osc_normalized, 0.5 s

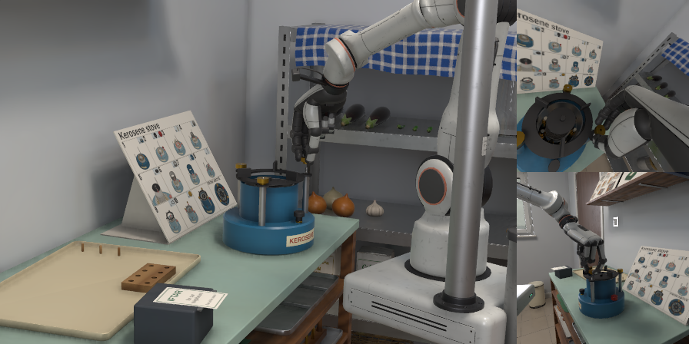R 529 -98 215, 2 5 -100, 88 -47 -1, 19, tips 21 46 176, 33 86 178, 8 87 178, -15 61 80, -31 59 72. Base. Camera -789 1433 607, 68 -70 -21, -72 -70 2

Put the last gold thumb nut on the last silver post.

[-0.002, 0.000, -0.069, 0.000, 0.000, 0.000, 0.94, 0.000, 0.000, 0.000, 0.000, 0.000, 0.000, 0.000, 0.000, 0.000, 0.000, 0.000, 0.000, 0.000, 0.000, 0.000, 0.000, 0.000, 0.000]
